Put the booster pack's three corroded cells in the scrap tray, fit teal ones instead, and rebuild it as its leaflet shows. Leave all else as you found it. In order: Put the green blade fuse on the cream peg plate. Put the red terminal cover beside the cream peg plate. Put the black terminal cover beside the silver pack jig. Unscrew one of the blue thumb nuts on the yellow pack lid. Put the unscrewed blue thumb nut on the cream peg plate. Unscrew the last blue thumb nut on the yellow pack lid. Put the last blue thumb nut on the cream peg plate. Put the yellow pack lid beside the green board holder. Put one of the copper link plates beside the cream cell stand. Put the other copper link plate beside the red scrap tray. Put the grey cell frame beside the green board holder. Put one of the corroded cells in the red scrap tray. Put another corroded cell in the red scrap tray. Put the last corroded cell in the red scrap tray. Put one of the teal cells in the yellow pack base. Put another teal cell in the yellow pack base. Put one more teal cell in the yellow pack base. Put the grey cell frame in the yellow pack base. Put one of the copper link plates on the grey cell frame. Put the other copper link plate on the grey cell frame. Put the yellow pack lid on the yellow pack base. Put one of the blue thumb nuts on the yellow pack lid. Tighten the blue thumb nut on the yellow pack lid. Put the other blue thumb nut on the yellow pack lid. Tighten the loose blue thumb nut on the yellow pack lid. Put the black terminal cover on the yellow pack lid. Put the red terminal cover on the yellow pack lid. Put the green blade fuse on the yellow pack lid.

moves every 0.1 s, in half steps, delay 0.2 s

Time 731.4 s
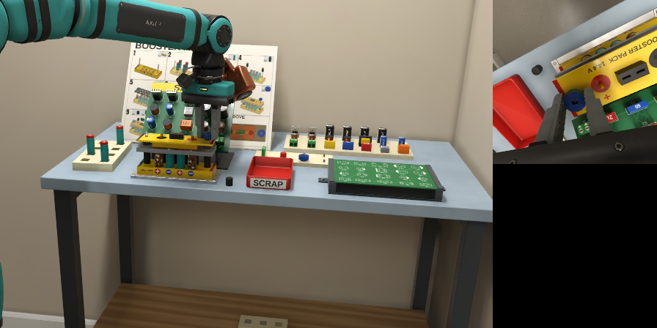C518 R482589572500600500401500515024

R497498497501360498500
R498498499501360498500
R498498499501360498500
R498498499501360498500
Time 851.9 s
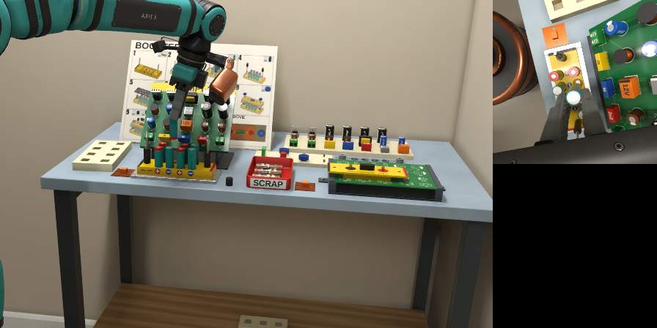C518 R463580579473596503513500599016

hold
hold
hold
R494496498
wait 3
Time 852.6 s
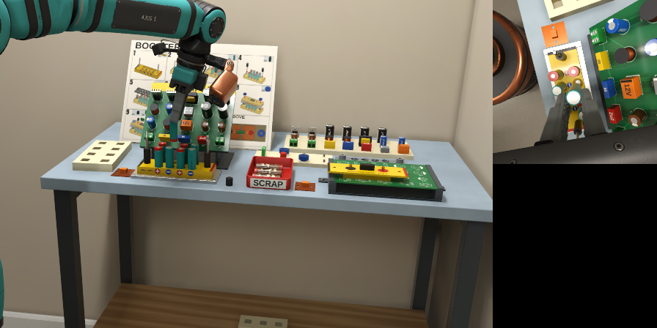C518 R462580579473596503513500599016

hold
R498512499
R496528499
R496552499
R496564499
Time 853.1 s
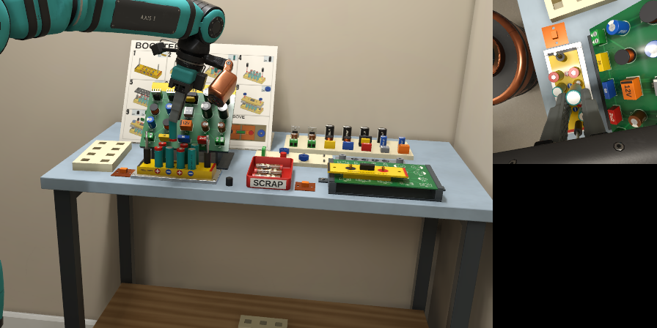C518 R462581579473596503513500599016

R498566499
R498558499
R499546497
R499536497
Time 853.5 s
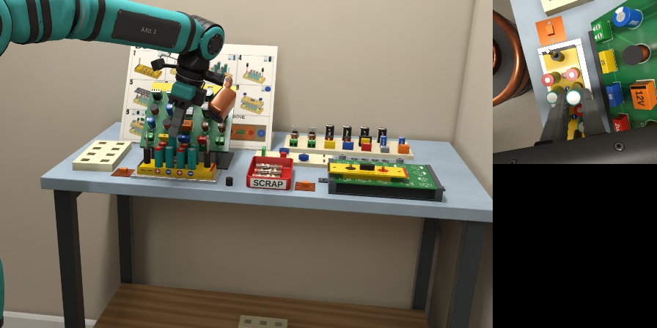C518 R462592579473596503513500599016

R499522497
hold
hold
R498502499500500500510
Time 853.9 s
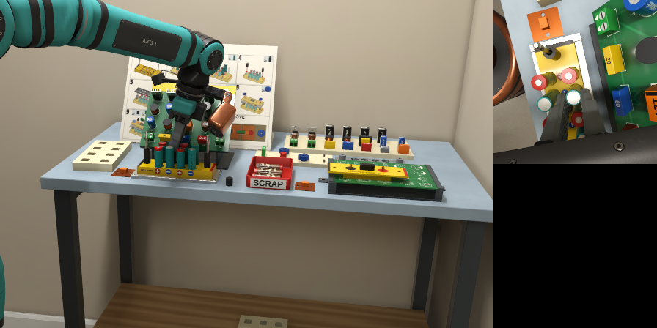C518 R462598579473596503513500599016

R498502499500500500507
hold
hold
hold
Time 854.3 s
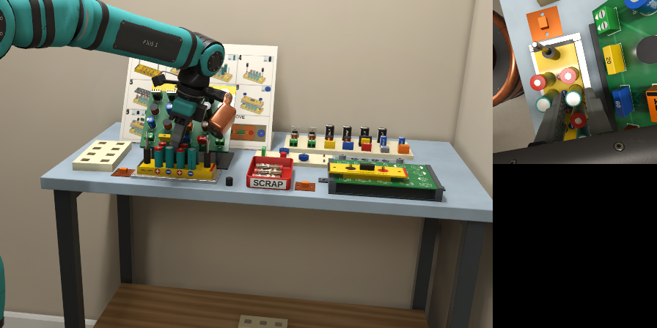C518 R462599579473596503513500599023

hold
R497494497
R497480497
R499460497
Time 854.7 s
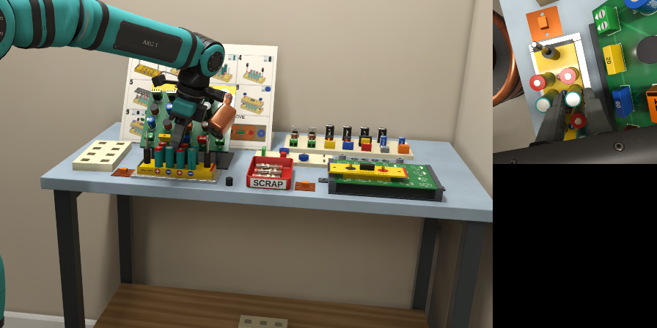C518 R462599579473596503513500599023

R498426499
R500400500500498500500
R508388500500492500500
R523396501501482498500
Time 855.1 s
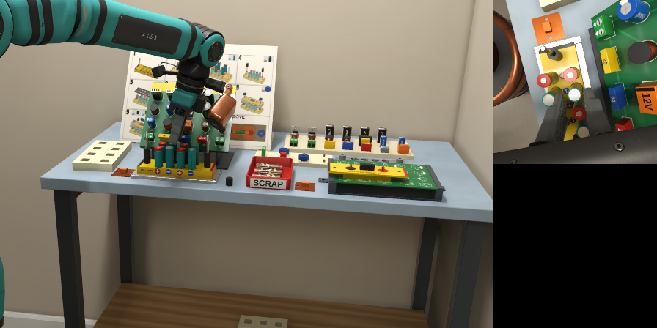C518 R462589579473596503513500599023

R541434504501470498500
R555472507499460496500
R561502507499452496500
R565510508499450496500
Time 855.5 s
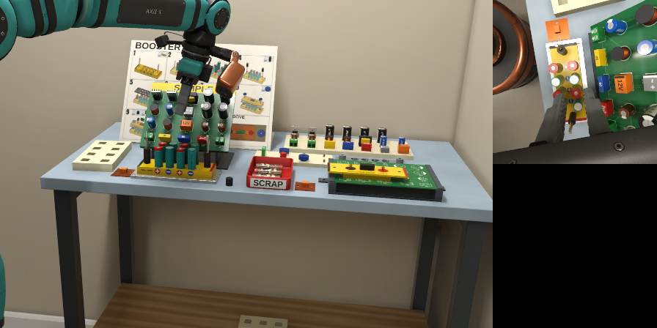C518 R469576580475597499494500600023

R563512507501450496500
R565512508501452496500
R565512508501452496500
R567510506502452494500
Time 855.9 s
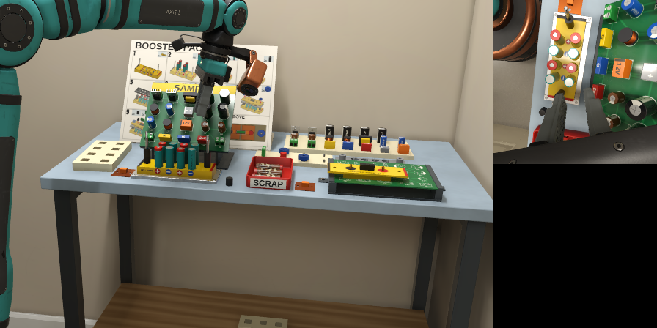C518 R479578581477597493469500595023

R565510508502452494500
R565510508504452495500
R565512508503452497500
R567512508503452497500
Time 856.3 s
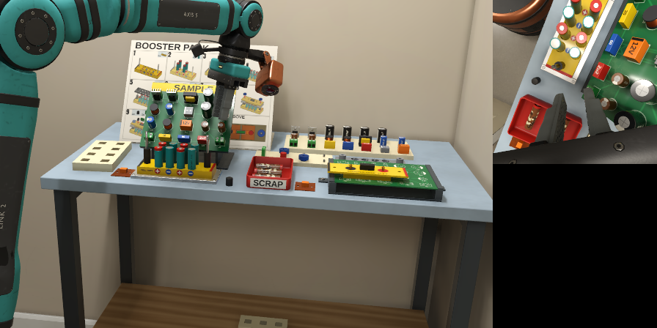C518 R492580583483598488440500580023

R566512510503452497500
R564510510503452497500
R564510510503450497500
R564510510503450497540
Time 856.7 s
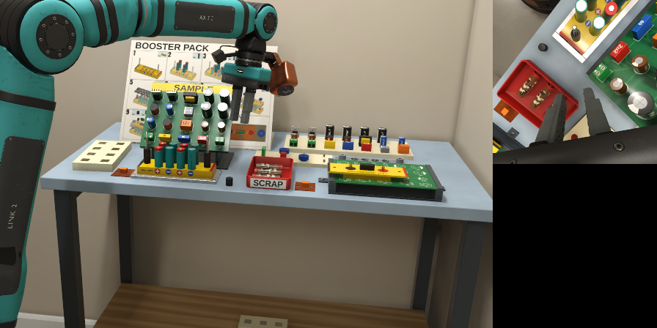C518 R503583585488598486422500562023

R566510510503452497540
R566510510505452497540
R566510510505452497522
R564512510505452497500
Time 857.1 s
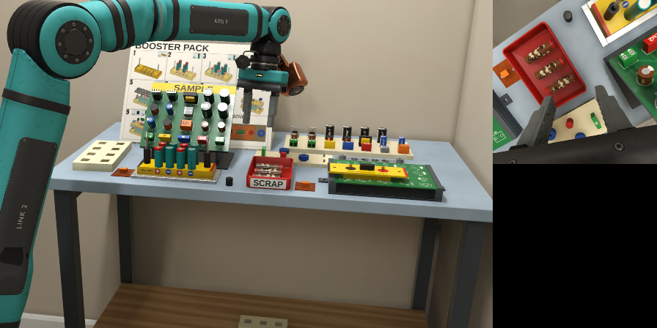C518 R514585587494599485407500537070

R563510512505452497500
R565512512504452499500
R565510512504452499500
R564510510504452499500
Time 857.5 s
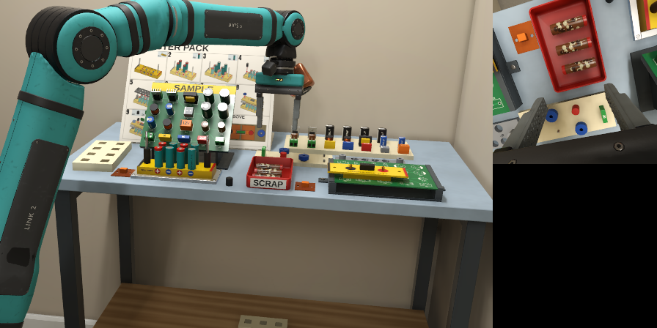C518 R526587590499599487400500509073

R563510512504452499500
R564508510504452499500
R565510512504452501500
R563510512504452501500
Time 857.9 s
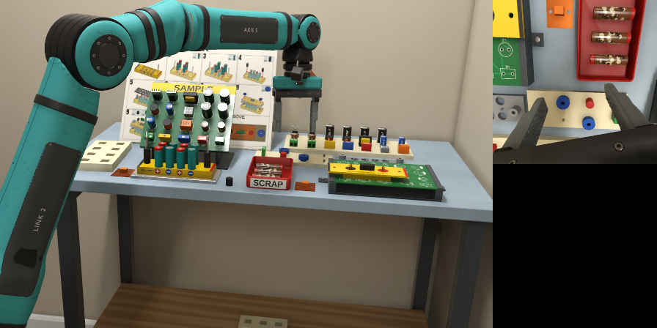C518 R537589592502599489402500480073

R563510513504452501500
R563512512504452501500
R563510512504452501500
R563510512504452501500
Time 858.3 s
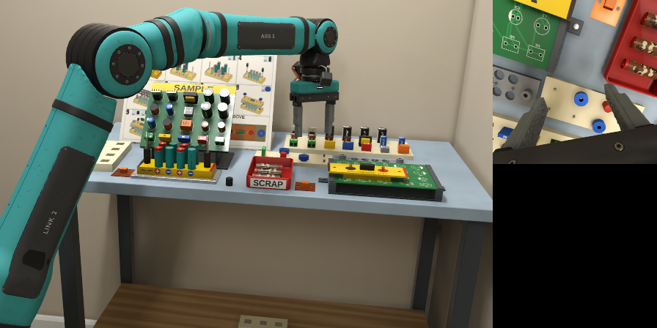C518 R548592594504600492412499452073

R562510511504452501500
R563510512504450501500
R563510512503452503500
R562510511503452503500
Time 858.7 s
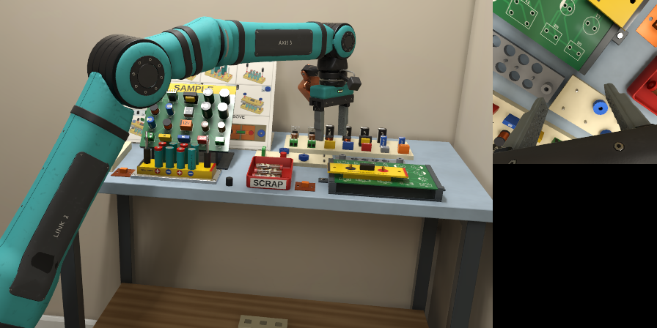C518 R560594597504600496429500429073

R562512511503452503500
R558510510503454503500
R542506507501468503500
hold
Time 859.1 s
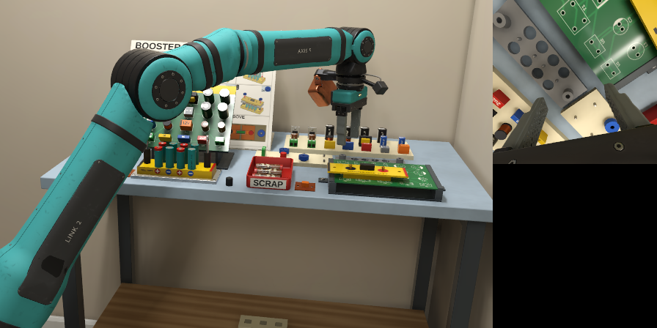C518 R571596599503600498453500412073

R503496499500496500500
hold
hold
R520502504500484500500
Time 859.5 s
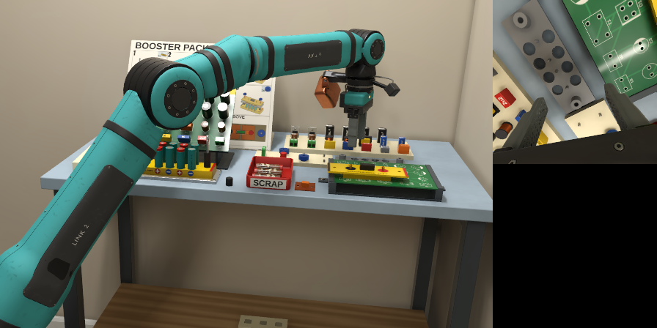C518 R573597599502600499459500409073

R539506508501468503500
R558516510501456503500
R556522509501458504500
R539528504501470503500
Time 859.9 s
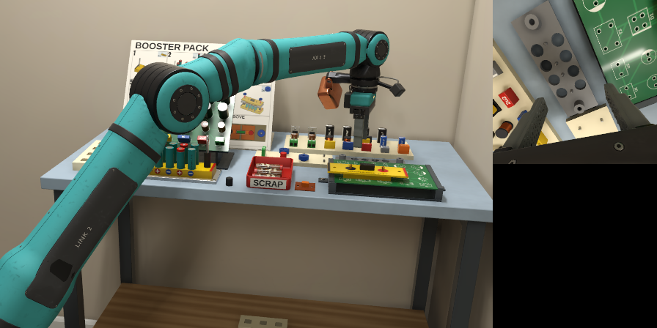C518 R579598601501600500473500404073

R520534502500482500500
R504526499
hold
R498500499500500500500
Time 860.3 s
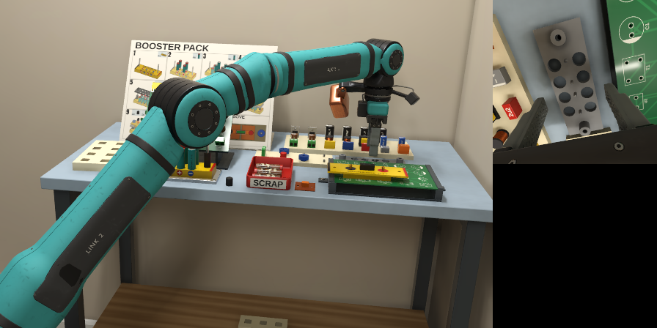C518 R584604602500600500487500401073

hold
hold
R498506499
R498514499
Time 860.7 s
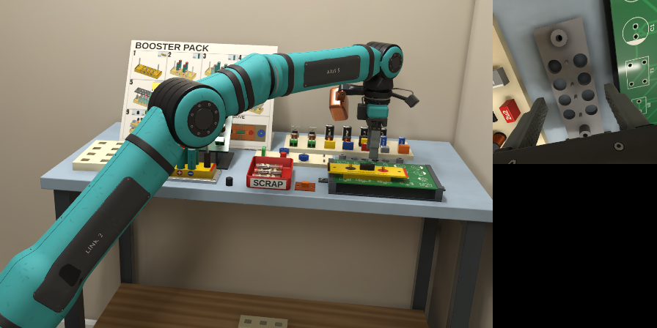C518 R584604602500600500487500401073

R498524499
R498528499
R498528499502498501500
R496524499
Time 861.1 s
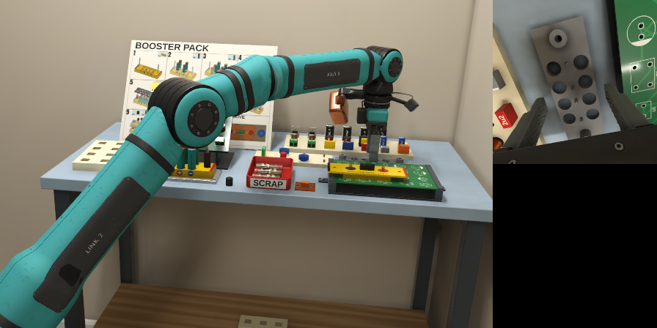C518 R584608602500600500487500401073

R498514499
hold
hold
R497498497500500500460
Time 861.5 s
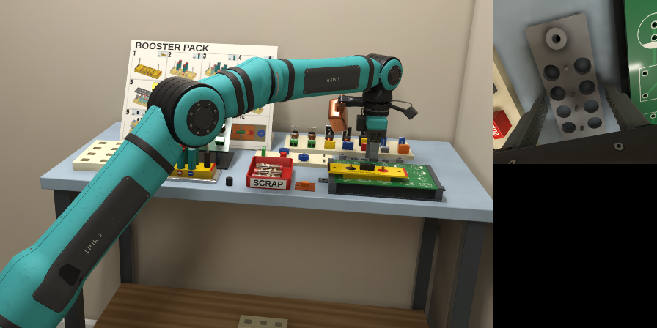C518 R584612602500600500488500401073

R497496497500500500460
R497496497500500500460
R498496499500500500490
R498496499500500500490
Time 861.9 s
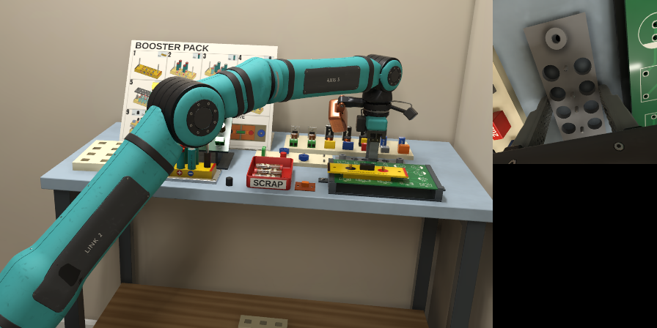C518 R584612602500600500488500401059

R498496499500500500490
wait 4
R499480497
R495462496
R478438489
R456424480
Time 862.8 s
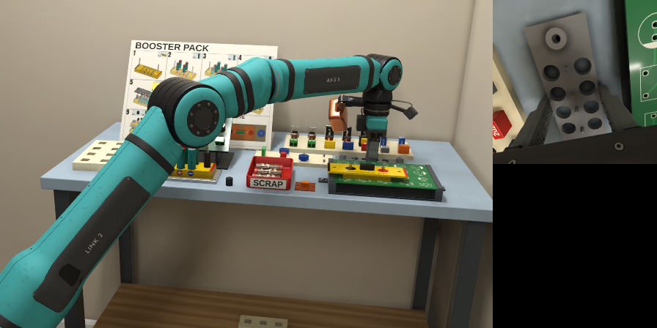C518 R584610602499600500488500401059

R425428466
R399442454
R383460446
R377466445
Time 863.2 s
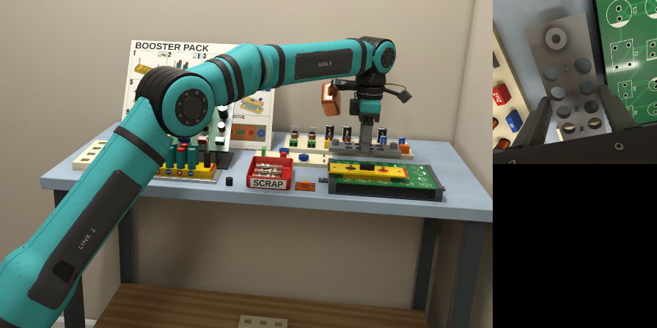C518 R572598596500600500488500401059

R377466445
R377466445
R374466446
R374466448
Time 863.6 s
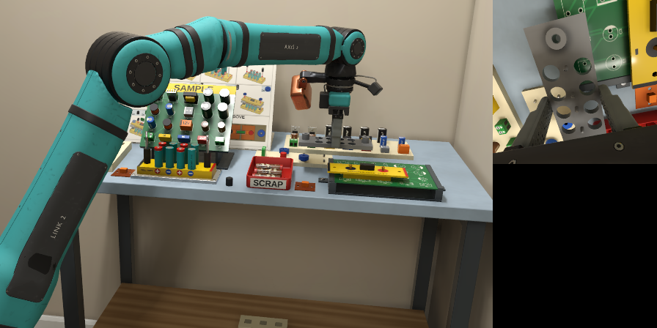C518 R553594588500600500488500401059

R375466452
R373466458
R370466465
R368466473
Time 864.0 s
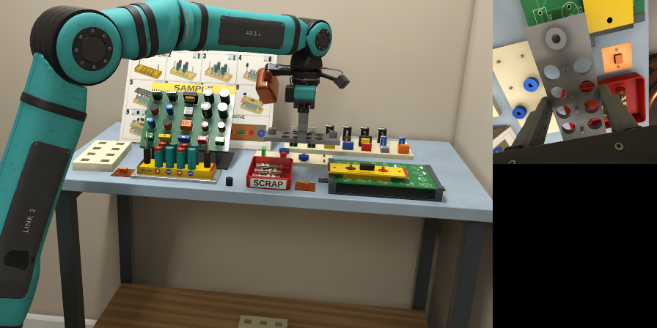C518 R532589580500600500488500401059

R368466479
R366468485
R366468491
R366468493
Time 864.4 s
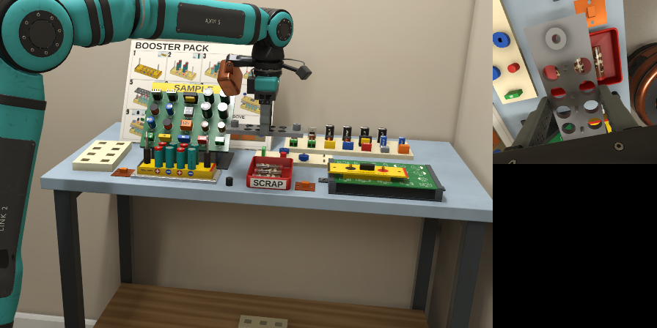C518 R510584576500600500488500401059

R365466495
R365466495
R365466495
R369472497
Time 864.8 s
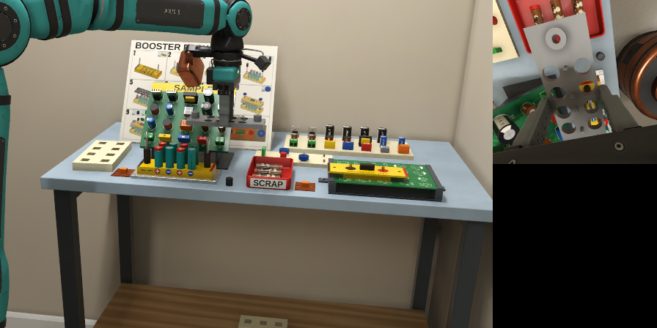C518 R484578575500600500488500401059

R388498496
R411526497
R448544498
R475544499
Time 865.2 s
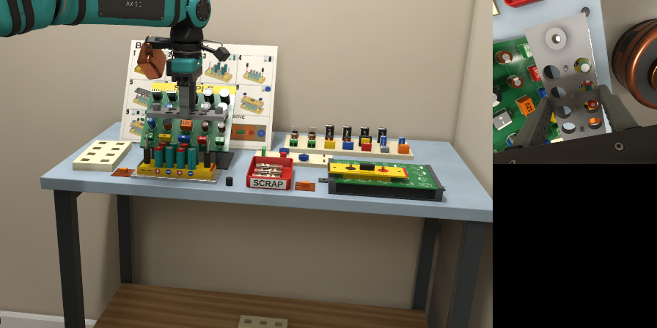C518 R467578574500600500488500401059

R494528498500502500500
hold
hold
hold
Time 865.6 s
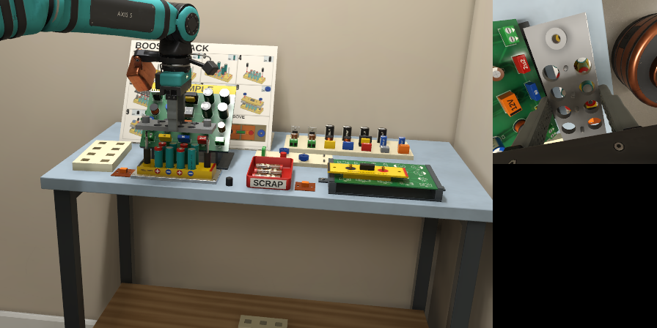C518 R464584574500600500487500401059

R498514499
R498532499
R498548499
R499552497
R499552497
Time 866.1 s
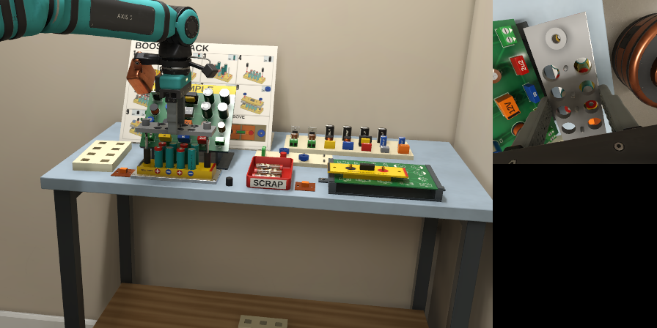C518 R464587574500600500487500401059

R497542497
R498526499
hold
hold
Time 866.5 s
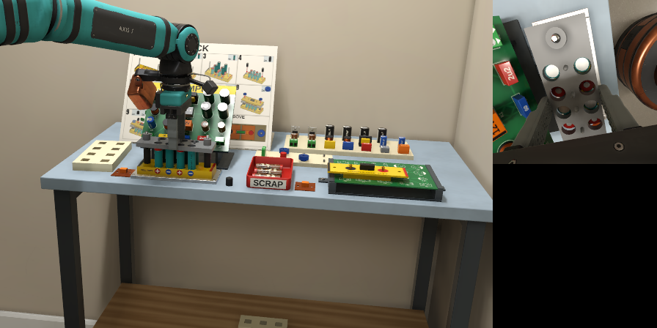C518 R464596574500600500487500401059

hold
R496500499501498503515
hold
hold
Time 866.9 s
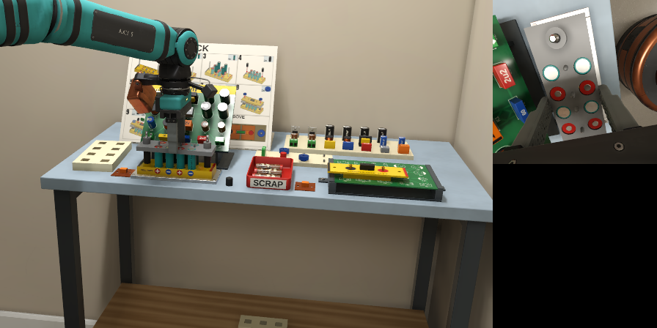C518 R464597574501600500487500401071

R499498497
hold
hold
R499494497
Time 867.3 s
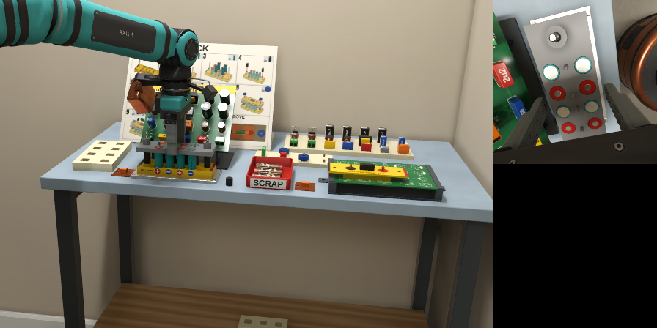C518 R464597574500600500488500401074

R499480497
R496462499
R485434500
R466418500
R428432502
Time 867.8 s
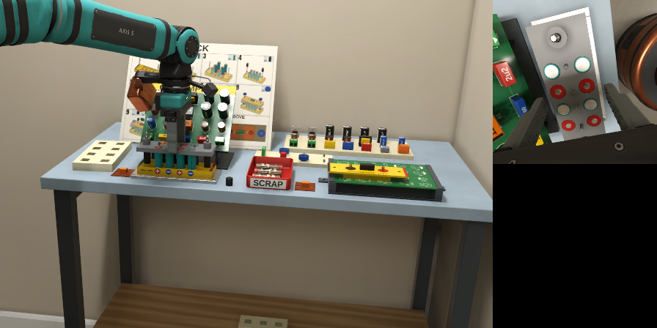C518 R464592574500600500488500401074

R394462504501502498460
R369492505500502500460
R367508504500502500460
R388532503500500500478
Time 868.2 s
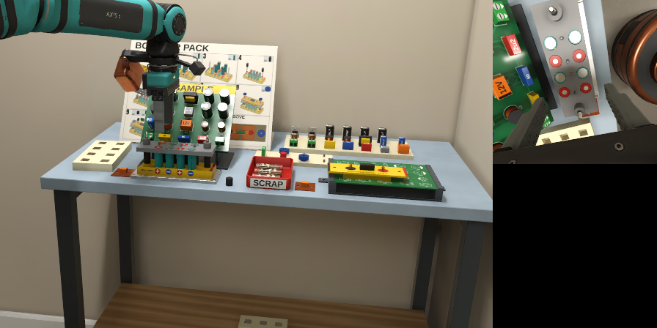C518 R452584575500600500487500401059

R420558502
R456582501
R481590500501500503500
R494580498
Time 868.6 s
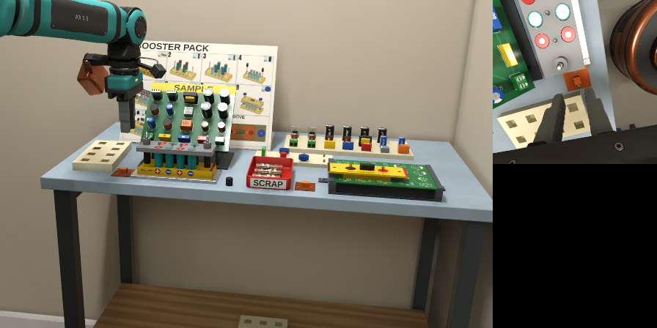C518 R434590576501600500487500401026

R499560497
R499534497
hold
hold
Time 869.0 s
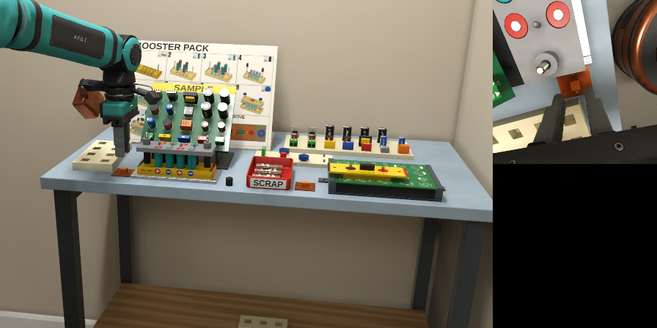C518 R432603576500600500487500401026

hold
R501506498
R501516498
R501526498
R501530498
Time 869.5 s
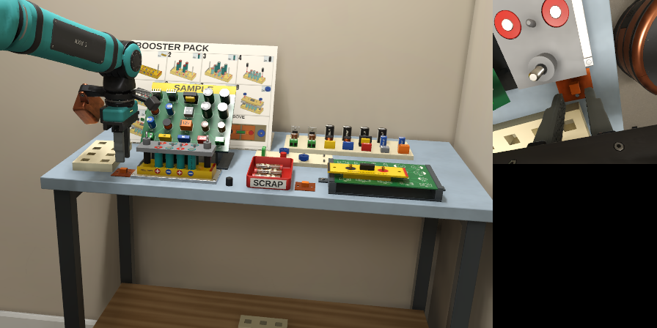C518 R432605576500600500487500401026

R501528498
R501526498
hold
hold
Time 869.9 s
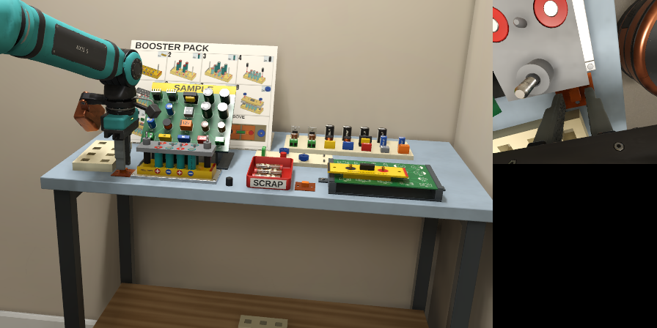C518 R433611576500600500487500401026

R498500499
R498498499500498500474
hold
hold
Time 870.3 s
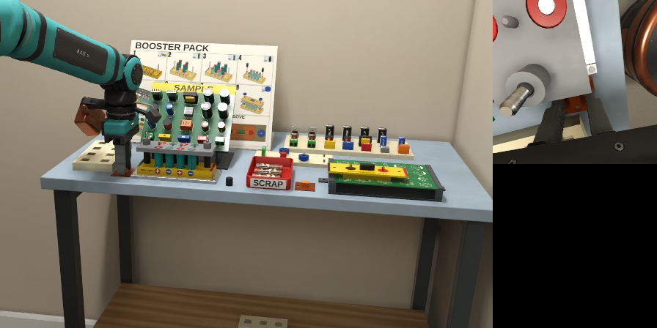C518 R432612576500600500487500401020

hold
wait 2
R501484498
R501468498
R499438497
